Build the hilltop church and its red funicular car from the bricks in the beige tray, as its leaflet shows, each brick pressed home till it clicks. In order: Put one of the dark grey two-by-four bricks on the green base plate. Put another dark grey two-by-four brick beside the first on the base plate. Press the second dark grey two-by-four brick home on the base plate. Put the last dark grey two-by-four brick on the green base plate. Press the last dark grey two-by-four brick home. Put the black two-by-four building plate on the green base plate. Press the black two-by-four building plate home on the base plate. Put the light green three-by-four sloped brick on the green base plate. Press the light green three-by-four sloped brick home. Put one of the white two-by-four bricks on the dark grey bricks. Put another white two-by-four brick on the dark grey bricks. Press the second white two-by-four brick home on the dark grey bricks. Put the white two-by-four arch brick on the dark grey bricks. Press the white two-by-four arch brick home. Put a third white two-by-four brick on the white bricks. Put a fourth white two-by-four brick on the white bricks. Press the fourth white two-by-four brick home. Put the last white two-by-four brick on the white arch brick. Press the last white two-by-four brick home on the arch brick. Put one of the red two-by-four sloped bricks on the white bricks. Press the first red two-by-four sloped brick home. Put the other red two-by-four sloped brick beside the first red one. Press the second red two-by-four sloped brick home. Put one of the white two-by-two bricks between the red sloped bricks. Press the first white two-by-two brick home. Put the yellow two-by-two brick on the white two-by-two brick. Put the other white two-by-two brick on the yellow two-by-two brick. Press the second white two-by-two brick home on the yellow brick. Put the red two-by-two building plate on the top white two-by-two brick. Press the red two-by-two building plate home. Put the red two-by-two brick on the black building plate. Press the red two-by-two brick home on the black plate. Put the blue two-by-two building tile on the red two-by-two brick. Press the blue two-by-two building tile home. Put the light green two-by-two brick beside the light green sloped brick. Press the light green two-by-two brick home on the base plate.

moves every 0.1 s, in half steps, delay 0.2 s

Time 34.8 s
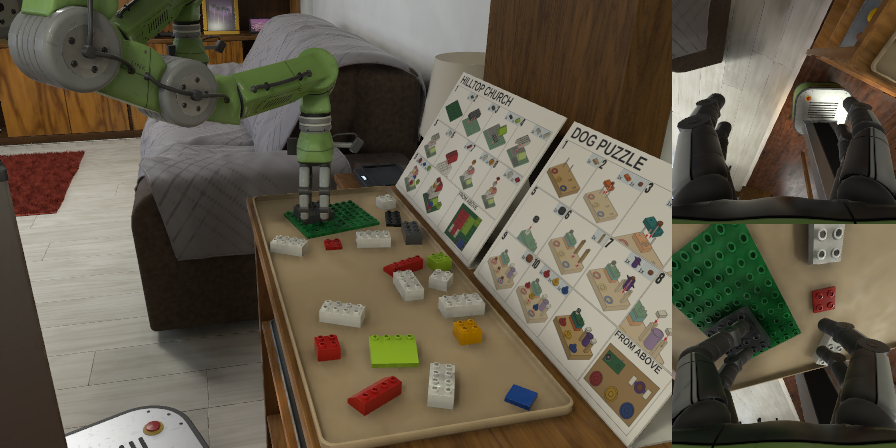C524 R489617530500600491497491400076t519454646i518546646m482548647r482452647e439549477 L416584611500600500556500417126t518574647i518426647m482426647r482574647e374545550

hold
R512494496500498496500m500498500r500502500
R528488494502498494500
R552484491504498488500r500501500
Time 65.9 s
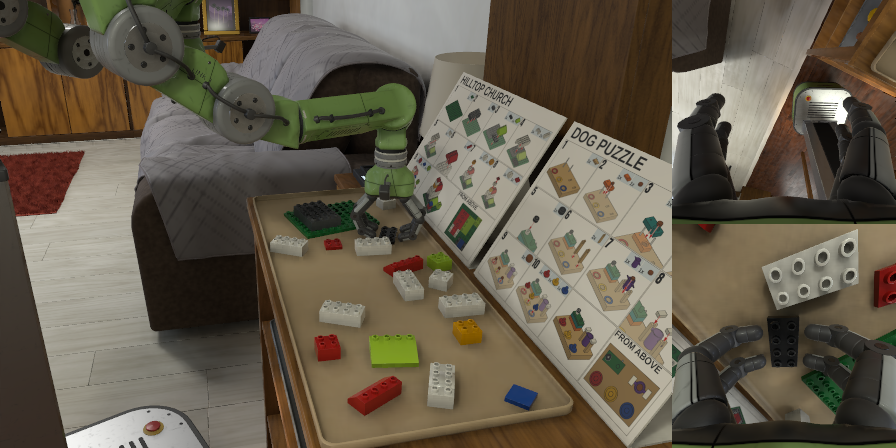C524 R524630525500600500402500518035t519475631i518526630m482527630r482473631e460556483 L416584611500600500556500417126t518574647i518426647m482426647r482574647e374545550

Ri500495500m500495500r500505500
Rt500501500i500495500m500495500r500505500
Rt500502500i500495500m500495500r500505500
Rt500503500i500501500m500501500r500499500
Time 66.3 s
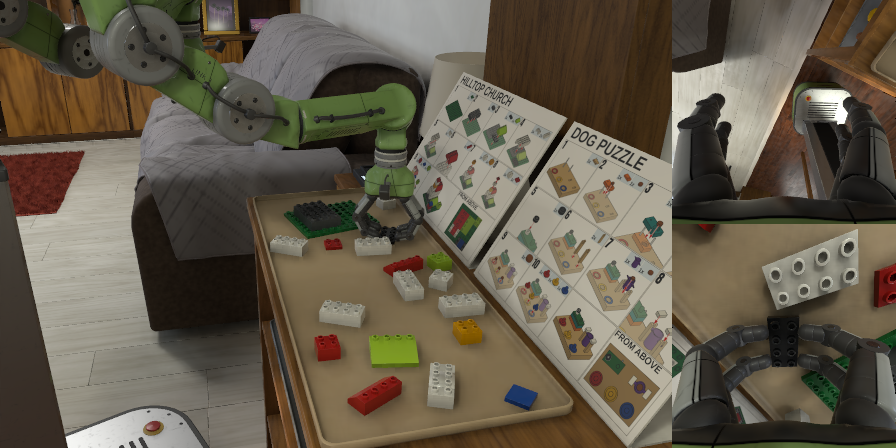C524 R524630525500600500402500518027t519478631i518521631m482521630r482479631e460556483 L416584610500600500556500417126t518574647i518426647m482426647r482574647e374545550

Rt500504500i500501500m500501500r500499500
Rt500500499i500497499m500497499r500503499
Rt500502498i500492497m500493498r500507497
hold
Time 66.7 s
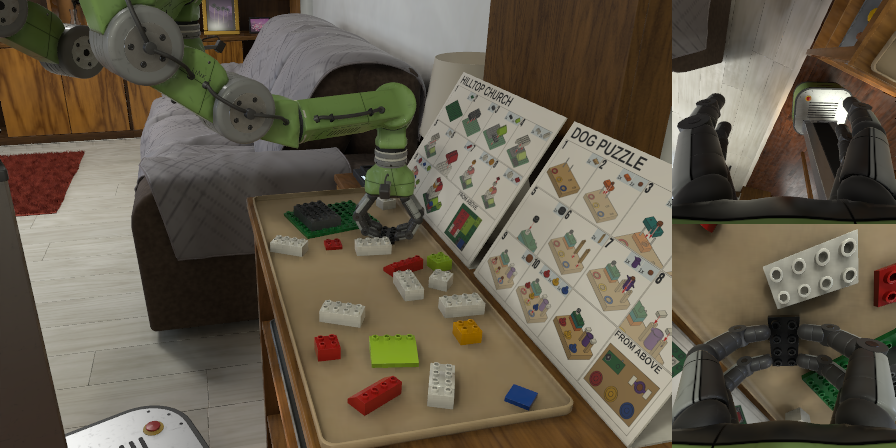C524 R524630525500600500402500518026t519479631i518520631m482521630r482479631e460556483 L416584611500600500556500417126t518574647i518426647m482426647r482574647e374545550

Ri500493498m500494498
Ri500494498
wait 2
R498492498500502500500
R496484502500508500500
R490476512500526500500
R480472524500546498500
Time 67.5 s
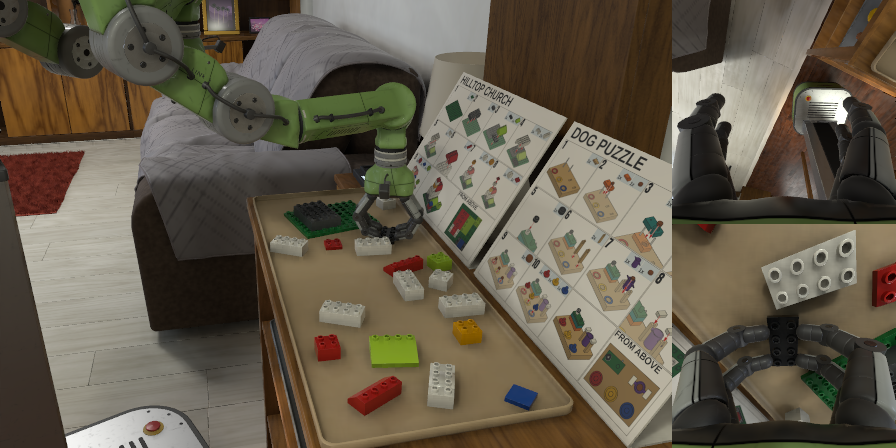C524 R523629525500600500402500520025t519479631i518520631m482520631r482479631e459556483 L416584611500600500556500417126t518574647i518426647m482426647r482574647e374545550

R470480536500564498500
R464492542500578500500
R464498544500582500500
R466500540500576500500
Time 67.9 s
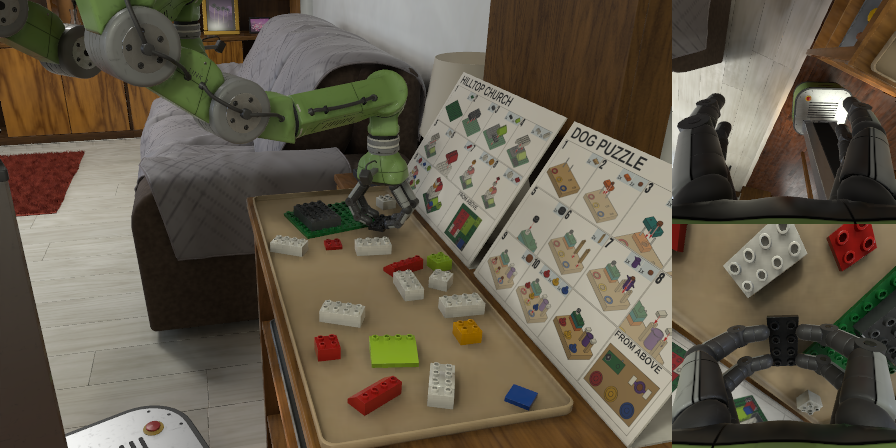C524 R519625531501600499417501556025t519479631i518520631m482520631r482479631e457557485 L416584610500600500556500417126t518574647i518426647m482426647r482574647e374545550

R474504528502556500500
R484508518502534500500
R492506506500516500500
hold
